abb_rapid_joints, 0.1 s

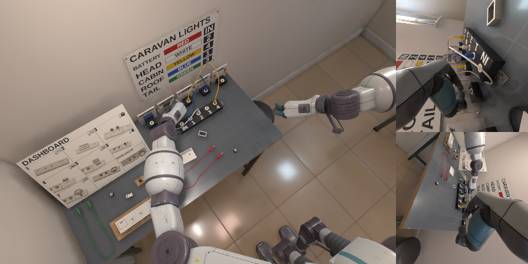R joints 101 59 -93 136 33 -57 15, 606 -125 989, 52 -24 -82, 42 91 0, 8, tips 24 38 133, 26 79 135, 9 55 93. L joints 81 46 -73 74 107 -18 -100, 939 262 856, 78 5 -63, -14 99 -10, 0, tips 24 -45 134, 27 -68 137, 9 -56 78. Torso joints 481. Base. Camera 366 462 1911, 34 -22 -92, -53 -85 0
T_ROB_R: MoveAbsJ [100.5,59.4,-92.7,135.9,32.9,-56.8,14.9], vmax, fine, tool0;
T_ROB_R: g_MoveTo 8.2;
T_ROB_R: Set_thumb [24.4,38.1,133.2];
T_ROB_R: Set_index [26.1,78.8,135.1];
T_ROB_R: Set_middle [8.7,54.5,93.1];
T_ROB_L: MoveAbsJ [80.6,46.0,-72.9,74.1,107.0,-17.6,-99.6], vmax, fine, tool0;
T_ROB_L: g_MoveTo 0.0;
T_ROB_L: Set_thumb [23.8,-44.6,133.6];
T_ROB_L: Set_index [27.1,-68.2,137.0];
T_ROB_L: Set_middle [8.8,-55.6,78.2];
Set_torso [481.4];
Set_base [0.0,0.0,0.0];

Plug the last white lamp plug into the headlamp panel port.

T_ROB_R: MoveAbsJ [100.6,59.2,-92.7,135.6,33.1,-56.8,14.8], vmax, fine, tool0;
T_ROB_R: Set_index [26.0,79.3,135.2];
T_ROB_R: Set_middle [8.7,54.6,93.2];
T_ROB_L: MoveAbsJ [79.5,45.5,-71.7,73.0,107.8,-18.0,-101.5], vmax, fine, tool0;
T_ROB_L: g_MoveTo 0.3;
T_ROB_L: Set_thumb [27.2,-65.3,121.8];
T_ROB_L: Set_index [32.2,-47.1,123.0];
T_ROB_L: Set_middle [8.8,-55.6,78.5];
